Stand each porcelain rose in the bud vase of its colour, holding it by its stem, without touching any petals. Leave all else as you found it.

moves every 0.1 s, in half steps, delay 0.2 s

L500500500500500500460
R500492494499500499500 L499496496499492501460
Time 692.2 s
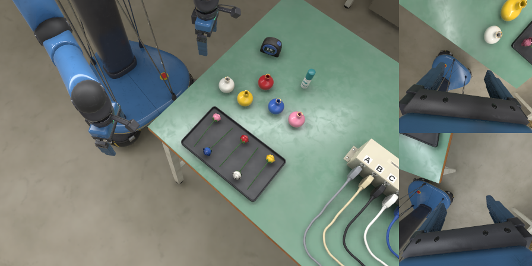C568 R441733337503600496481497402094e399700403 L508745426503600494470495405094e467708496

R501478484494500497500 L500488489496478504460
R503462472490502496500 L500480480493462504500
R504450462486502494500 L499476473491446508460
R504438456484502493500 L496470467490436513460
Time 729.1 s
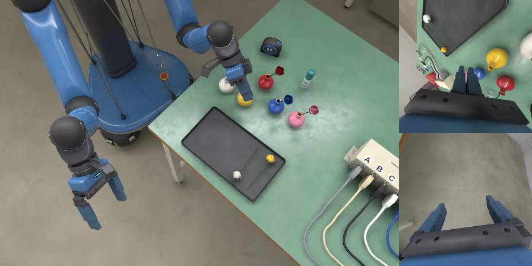C568 R445721281528571435458448426094e410744363 L540750373541576450508552585009e491767450

L509510398481472535500
L513516400481470535500
L516522402481470538500
L517528415484474535500
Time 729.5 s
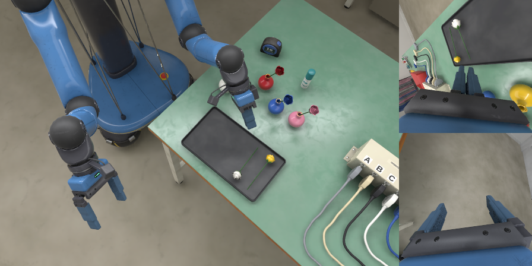C568 R445721281528571435458448426094e410744363 L541752350531578446474561575009e495756439

L520530432486478531500
L517528452490482524500
L513522470494488517500
L509510486496494510500
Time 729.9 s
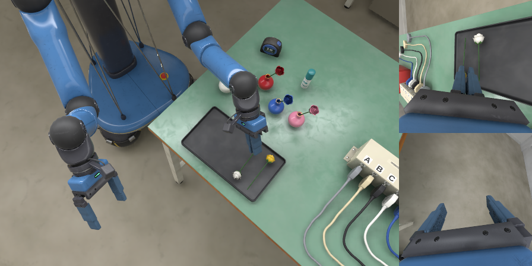C568 R445721281528571435458448426094e410744363 L545759332521579443445558560009e499744432

L506502497
hold
hold
L506510494
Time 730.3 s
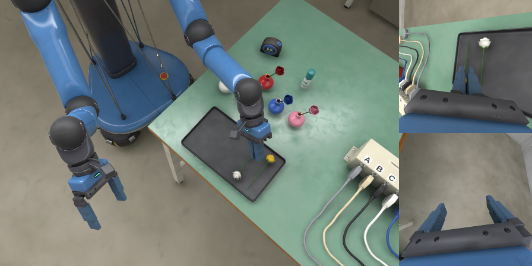C568 R445721281528571435458448426094e410744363 L546761329519580442439556557009e501740430

L510522490
L513528487
L514528486501498499500
L513526487
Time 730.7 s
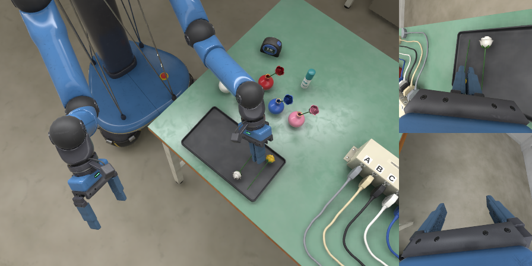C568 R445721281528571435458448426094e410744363 L548764328519579442439556557009e501740430

L510520490
L509518494
L506512494
L504508496
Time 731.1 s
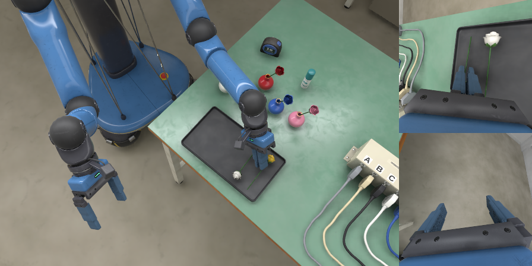C568 R445721281528571435458448426094e410744363 L551770325520580443439556557009e502736428

L503504497
hold
L500500500
hold
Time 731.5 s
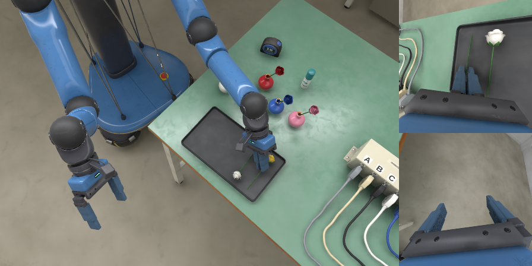C568 R445721281528571435458448426094e410744363 L551772324520580443439556557009e503734428

hold
L500498500500500500491
hold
hold
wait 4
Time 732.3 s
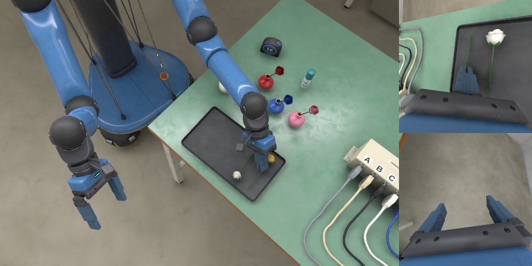C568 R445721281528571435458448426094e410744363 L552772324520580443439556557002e503734428

hold
L499488501
L496476504499502499500
L497460511499504493500
L499446518500506486500
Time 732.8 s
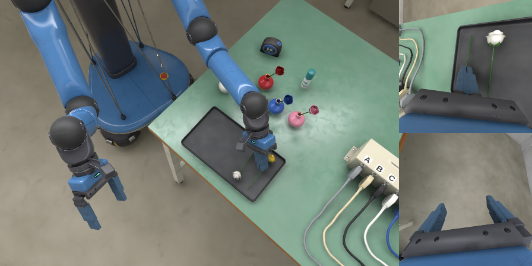C568 R445721281528571435458448426094e410744363 L551770324520580443439556557002e503734428

L494432537501514476500
L488430559506524469500
L487438575511530463500
L484450583516534459500
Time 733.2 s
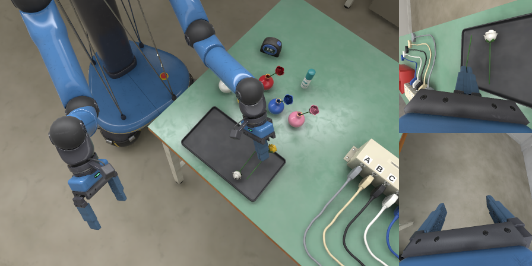C568 R445721281528571435458448426094e410744363 L550757331526577441453563562002e501740430

L481460589517538458500
L480466593519538456500
L483472596520536455500
L483474596521536456500
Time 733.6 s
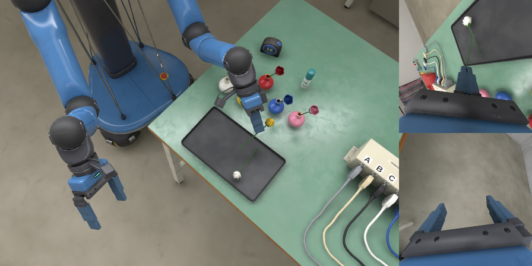C568 R445721281528571435458448426094e410744363 L546746349534574441492564576002e498752437

L483474596521536456500
L483476596521534453500
L486478596521532451500
L488478593524532451500
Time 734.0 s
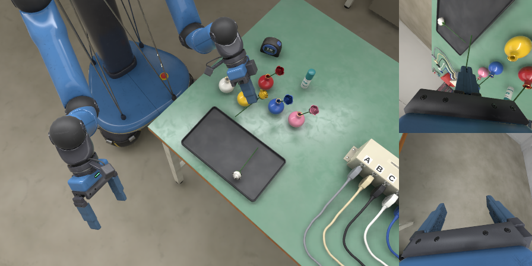C568 R445721281528571435458448426094e410744363 L542740371542569441534548581002e494763446

L495484578526530455500
L503492557524526462500
L508502528523520472500
L511506509517514483500
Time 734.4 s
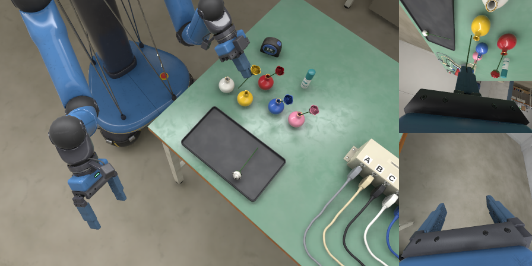C568 R445721281528571435458448426094e410744363 L539736389552562441565516574002e491770454

L508506500509508492500
hold
hold
hold
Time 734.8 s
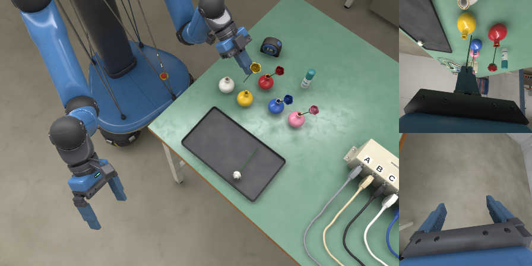C568 R445721281528571435458448426094e410744363 L541737392554562443573501569002e491772457

hold
L499500487493500493500
L499500476489500486500
L499498476487500484500
L497500480487500487500
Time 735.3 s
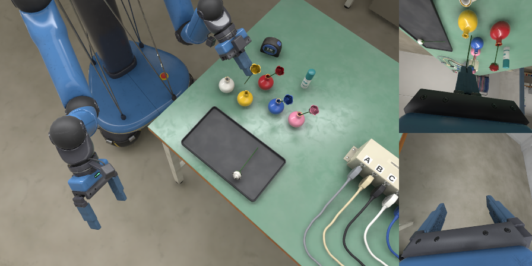C568 R445721281528571435458448426094e410744363 L541737390556558441573500569002e490772457

L499504487492500491500
L500508494496500496500
L500514497
L499520499
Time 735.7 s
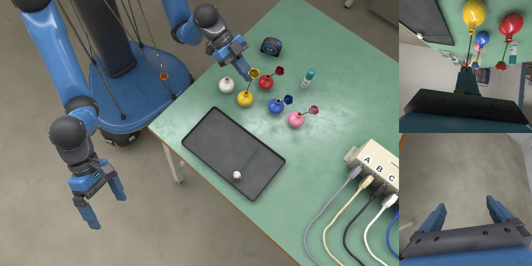C568 R445721281528571435458448426094e410744363 L541738386560549437572499569002e485776461

L499526501
L499530501501500501500
L501534499506500506500
L503538497510500510500
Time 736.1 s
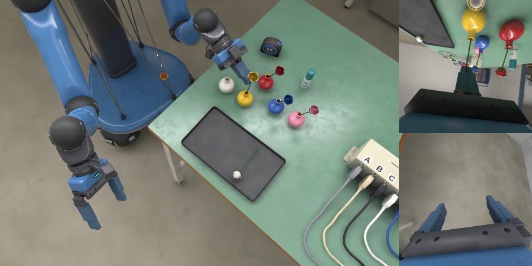C568 R445721281528571435458448426094e410744363 L541743386560549437572499569002e483778465

L504536499513500513500
L504530499514500514500
L501520499511500511500
L500512500508500506500
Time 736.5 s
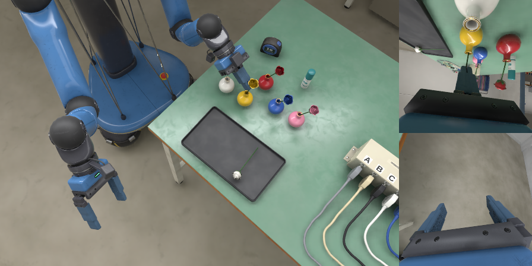C568 R445721281528571435458448426094e410744363 L542751385556558441572500569002e484778465

L499506501506500503500
hold
hold
L500498500500500500516
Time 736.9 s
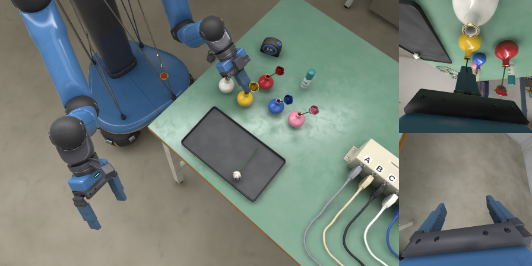C568 R445721281528571435458448426094e410744363 L542754385553564445573499569002e485777463

hold
hold
hold
hold
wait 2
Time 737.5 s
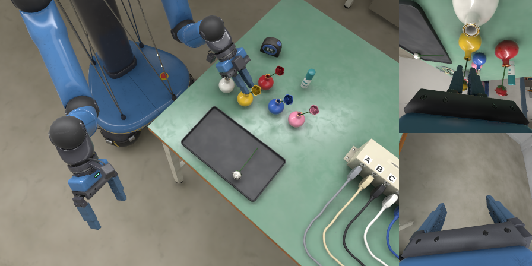C568 R445721281528571435458448426094e410744363 L542754385553564445573499569018e485777463

hold
L493498510500500500492
L483496517
L467494521506506494500
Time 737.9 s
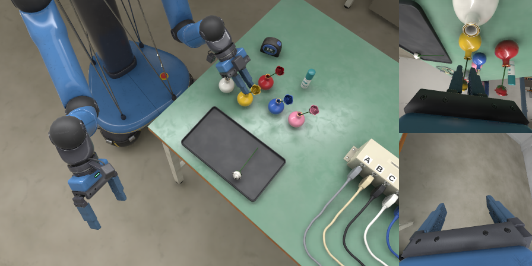C568 R445721281528571435458448426094e410744363 L541754385553564445573499569018e485777463

L455496520514512489500
L445506493530522482500
L442516459543534478500
L454522431545538478500
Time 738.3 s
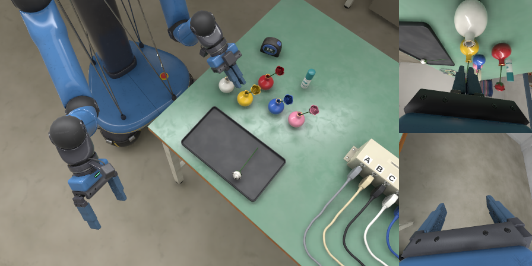C568 R445721281528571435458448426094e410744363 L533753389554565446577489563009e482778465

L469524412544538479500
L481518407542538480500
L489512404540536480500
L497504404537534480500
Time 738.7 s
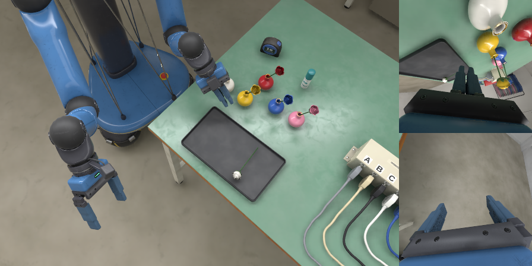C568 R445721281528571435458448426094e410744363 L524758372551573455586458530009e479773454

L503498404534536480500
L512494404534536480500
L519494405533534482500
L523498415530530487500
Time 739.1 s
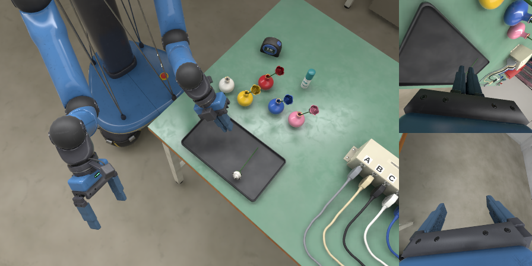C568 R445721281528571435458448426094e410744363 L524759351552578464581442492009e479761438

L524504431525526492500
L521510451521520496500
L516516470514512500500
L510510487506506500500
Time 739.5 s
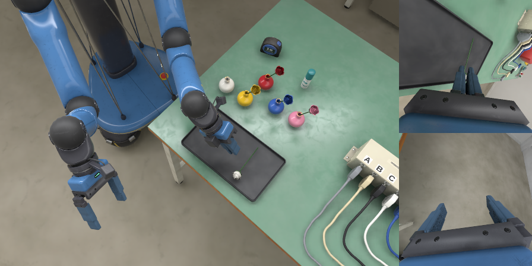C568 R445721281528571435458448426094e410744363 L529760333552581471571441461009e482743424

hold
L500498500499500501500
hold
L501500499
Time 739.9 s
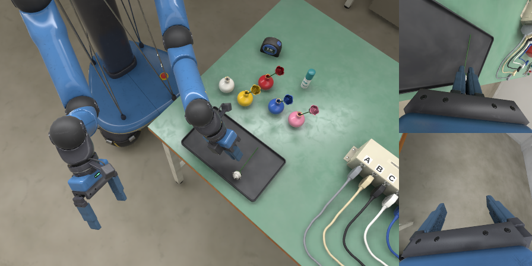C568 R445721281528571435458448426094e410744363 L531762331550582473569443455009e483736421

L507510496
L511520492
L514526489500498500500
L516528484
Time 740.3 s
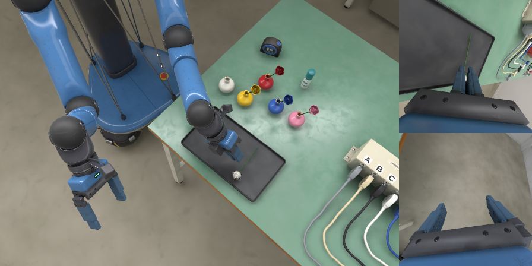C568 R445721281528571435458448426094e410744363 L532763330550582473569443456009e484736421

L514526486
L513522490
L510518493
L507512496
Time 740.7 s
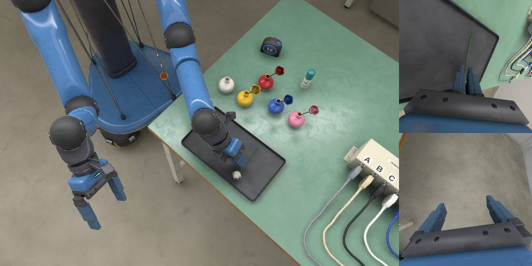C568 R445721281528571435458448426094e410744363 L535769327550582473570443456009e485731419

L506508497
L503506497
hold
hold
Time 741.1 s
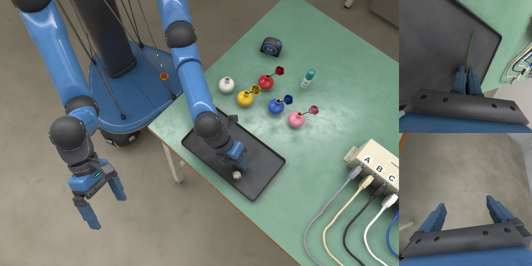C568 R445721281528571435458448426094e410744363 L536772326550582473570443456009e486729419

hold
hold
L500498500500500500491
hold
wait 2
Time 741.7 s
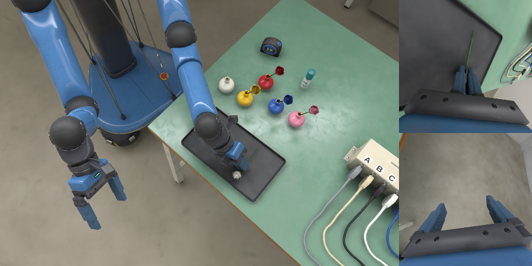C568 R445721281528571435458448426094e410744363 L536772326550582473570443456009e486728419

hold
hold
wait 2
L499488501
L497476506499500501500
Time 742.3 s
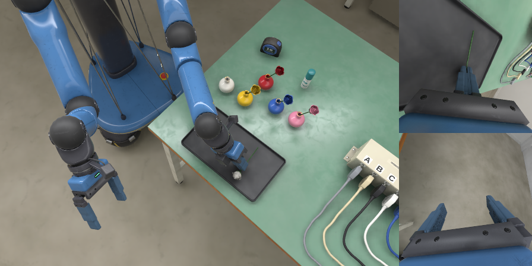C568 R445721281528571435458448426094e410744363 L536772326550582473570443456002e486728418

L493462513493500501500
L493448518489500503500
L493432530484500504500
L497420540482502507500
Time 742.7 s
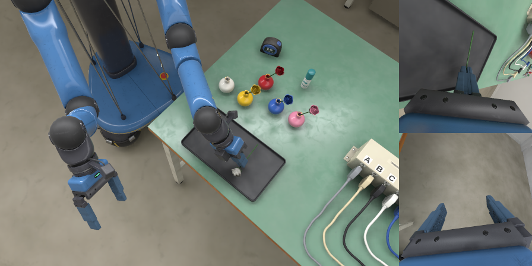C568 R445721281528571435458448426094e410744363 L535766327549582470570442458002e486732420

L500418548482504507500
L507418552482504507500
L511422557482504507500
L514424559479506507500
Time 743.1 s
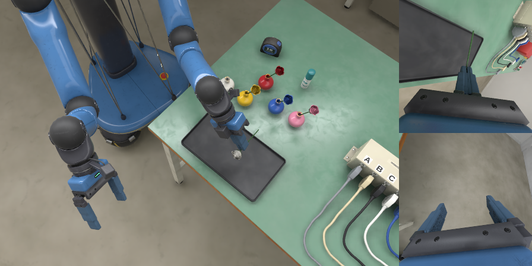C568 R445721281528571435458448426094e410744363 L535748336545579458572440465002e487742426

L514428562479506507500
L515432567479506507500
L517436571479508507500
L517442576477508508500
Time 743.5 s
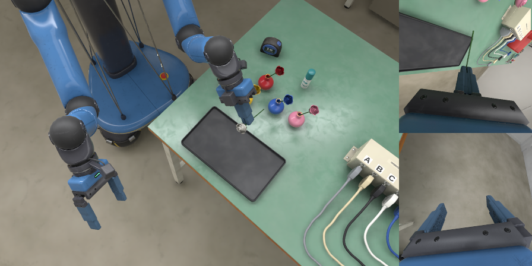C568 R445721281528571435458448426094e410744363 L537732350539573443574439472002e493748432

L515452581476506510500
L511462585475506511500
L504476589474506517500
L497490593476504521500
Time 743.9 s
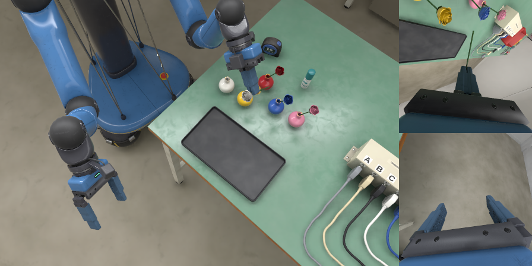C568 R445721281528571435458448426094e410744363 L540720367531563429576439479002e501753439

L488510590479500530500
L481528586480496537500
L473546581484494544500
L466556571490492549500
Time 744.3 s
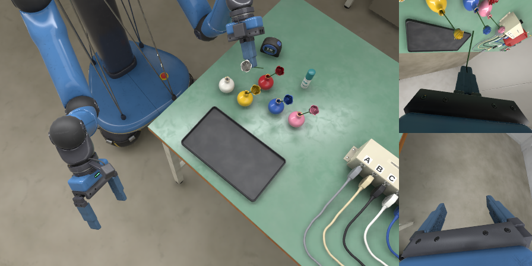C568 R445721281528571435458448426094e410744363 L539720387520554418586451489002e507761454

L466558556494490551500
L469554542498490547500
L476544530500492537500
L484530518500494525500
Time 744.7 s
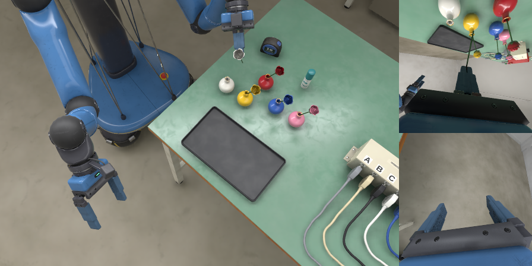C568 R445721281528571435458448426094e410744363 L531732402507552415599484498002e503773470

L491516508500498514500
hold
hold
hold
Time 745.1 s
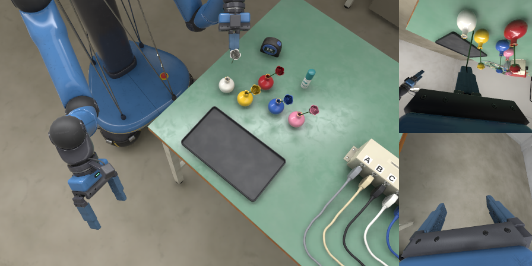C568 R445721281528571435458448426094e410744363 L528737405501552415600500501002e498778477

L496498493492500500500
L492496483480500500500
L487496479476500499500
L487498479475500500500
L487498482476500501500
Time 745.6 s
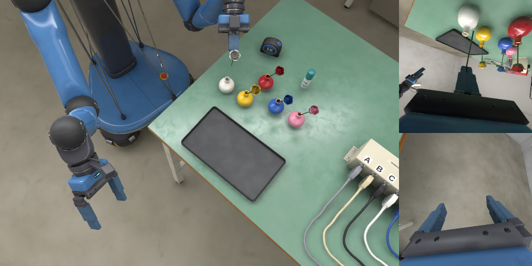C568 R445721281528571435458448426094e410744363 L528737403501546411600500501002e495779479

L489500483480500500500
L493504487484500499500
L494510494492500500500
L497514500
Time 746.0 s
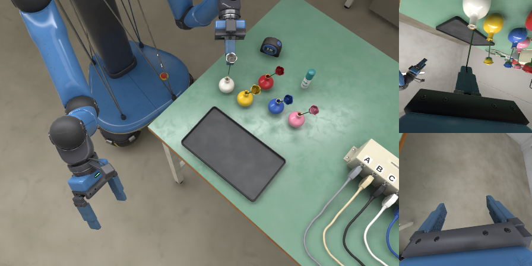C568 R445721281528571435458448426094e410744363 L525737399501530405600500501002e487783484

L500518500
L500526500
L500532500503500500500
L500536500508500500500
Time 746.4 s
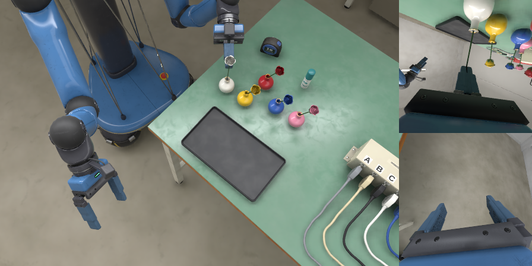C568 R445721281528571435458448426094e410744363 L524740398501527404600500501002e482785487

L500538497514500500500
L499534496517500500500
L500530497518498499500
L501522499517498500500
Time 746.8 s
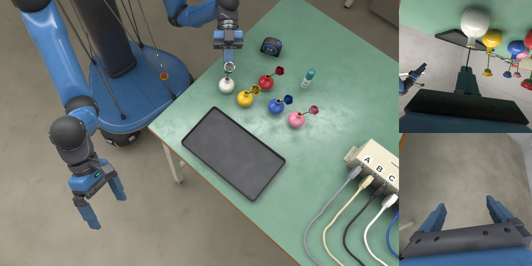C568 R445721281528571435458448426094e410744363 L524748398501532405600500501002e480785489

L500514500511500500500
L500506500506500500500
hold
hold
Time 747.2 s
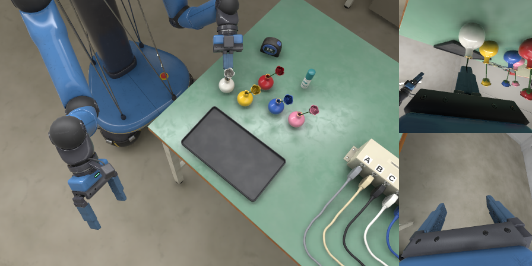C568 R445721281528571435458448426094e410744363 L524753397502543410600500502002e481785487

hold
L499500501500500500516
hold
hold
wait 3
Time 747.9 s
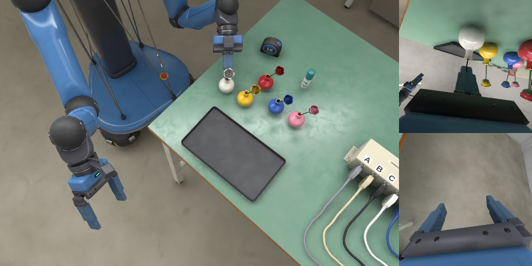C568 R445721281528571435458448426094e410744363 L524754397502544410600500502004e481785486

L500498500
hold
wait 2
L499498510500500500540
L500496523500502500540
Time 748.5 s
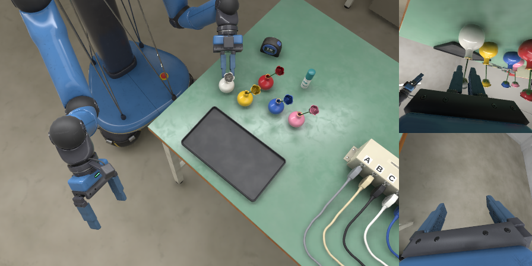C568 R445721281528571435458448426094e410744363 L524754397502544410600500502018e481785486

L500492534500502500540
L503486545501502499540
L513468555504502501540
L525448559504502504538
